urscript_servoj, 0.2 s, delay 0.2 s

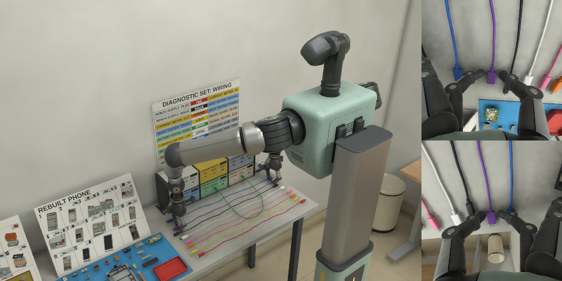R joints 62 29 -103 74 -56 -17 134, 507 -196 19, 2 0 -100, 100 -4 2, 20, tips 0 -20 145, 23 100 131, 0 18 147, -23 100 131. L joints 67 47 -115 72 -45 -4 117, 500 390 18, 2 0 -100, -100 1 -2, 24, tips 0 22 144, 23 -101 131, 0 -20 147, -23 -102 129. Torso joints 924. Base. Camera -779 1056 1299, 72 -48 -50, -57 -82 -3
servoj([1.0837, 0.5133, -1.8007, 1.2856, -0.9825, -0.2901, 2.3455]) # right
rq_move(215) # right
set_thumb([0.000, -0.020, 0.145]) # right
set_index([0.023, 0.100, 0.131]) # right
set_middle([0.000, 0.018, 0.147]) # right
set_ring([-0.023, 0.100, 0.131]) # right
servoj([1.1759, 0.8133, -2.0084, 1.2578, -0.7814, -0.0688, 2.0423]) # left
rq_move(207) # left
set_thumb([0.000, 0.022, 0.144]) # left
set_index([0.023, -0.101, 0.131]) # left
set_middle([0.000, -0.020, 0.147]) # left
set_ring([-0.023, -0.102, 0.129]) # left
set_torso([0.924])
set_base([0.000, 0.000, 0.0000])

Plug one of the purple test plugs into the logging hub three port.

servoj([1.0819, 0.5084, -1.8007, 1.2775, -0.9809, -0.2883, 2.3433]) # right
rq_move(213) # right
set_index([0.023, 0.104, 0.128]) # right
set_ring([-0.023, 0.103, 0.129]) # right
servoj([1.1707, 0.8068, -2.0082, 1.2470, -0.7759, -0.0662, 2.0402]) # left
set_thumb([0.000, 0.021, 0.145]) # left
set_index([0.023, -0.103, 0.128]) # left
set_middle([0.000, -0.019, 0.147]) # left
set_ring([-0.023, -0.103, 0.128]) # left
